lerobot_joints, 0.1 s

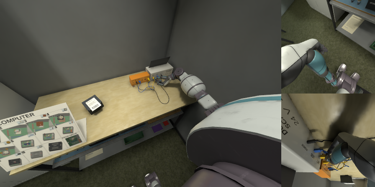R joints 27 45 3 71 89 -68 123, 723 -565 846, 79 60 -8, -17 9 -98, 0, tips 21 49 153, 25 68 155, 9 54 87. L joints -36 14 -1 132 -1 -75 77, 138 238 651, -18 -44 -88, -40 -79 47, 119, tips 21 14 152, 30 -130 154, 6 -130 154. Torso joints 524. Base. Head -31 49. Camera 149 -40 1496, 56 -33 -76, -51 -86 0
{"right_j1.pos": 27.0, "right_j2.pos": 45.4, "right_j3.pos": 2.9, "right_j4.pos": 71.3, "right_j5.pos": 88.9, "right_j6.pos": -67.8, "right_j7.pos": 123.3, "right_grip.pos": 0, "right_thumb_x.pos": 20.7, "right_thumb_y.pos": 48.8, "right_thumb_z.pos": 153.2, "right_index_x.pos": 24.7, "right_index_y.pos": 68.2, "right_index_z.pos": 155.2, "right_middle_x.pos": 8.7, "right_middle_y.pos": 54.0, "right_middle_z.pos": 87.4, "left_j1.pos": -36.0, "left_j2.pos": 14.1, "left_j3.pos": -1.4, "left_j4.pos": 131.7, "left_j5.pos": -0.6, "left_j6.pos": -74.5, "left_j7.pos": 77.0, "left_grip.pos": 100, "left_thumb_x.pos": 21.4, "left_thumb_y.pos": 13.5, "left_thumb_z.pos": 151.9, "left_index_x.pos": 29.9, "left_index_y.pos": -129.6, "left_index_z.pos": 153.6, "left_middle_x.pos": 5.8, "left_middle_y.pos": -130.1, "left_middle_z.pos": 154.5, "t1.pos": 524.2, "forward.pos": 0.0, "left.pos": 0.0, "turn_left.pos": 0.0, "pan.pos": -30.7, "tilt.pos": 49.0}

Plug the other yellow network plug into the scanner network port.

{"right_j1.pos": 27.0, "right_j2.pos": 45.3, "right_j3.pos": 3.0, "right_j4.pos": 71.2, "right_j5.pos": 89.0, "right_j6.pos": -67.7, "right_j7.pos": 123.2, "right_grip.pos": 0, "right_thumb_x.pos": 21.7, "right_thumb_y.pos": 55.7, "right_thumb_z.pos": 151.0, "right_index_x.pos": 25.7, "right_index_y.pos": 61.9, "right_index_z.pos": 153.1, "right_middle_x.pos": 8.7, "right_middle_y.pos": 53.9, "right_middle_z.pos": 86.9, "left_j1.pos": -36.0, "left_j2.pos": 14.1, "left_j3.pos": -1.4, "left_j4.pos": 131.7, "left_j5.pos": -0.6, "left_j6.pos": -74.5, "left_j7.pos": 77.0, "left_grip.pos": 100, "left_thumb_x.pos": 21.4, "left_thumb_y.pos": 13.5, "left_thumb_z.pos": 151.9, "left_index_x.pos": 29.9, "left_index_y.pos": -129.5, "left_index_z.pos": 153.6, "left_middle_x.pos": 5.8, "left_middle_y.pos": -130.0, "left_middle_z.pos": 154.5, "t1.pos": 524.3, "forward.pos": 0.1, "left.pos": 0.0, "turn_left.pos": 0.0, "pan.pos": -30.6, "tilt.pos": 49.0}
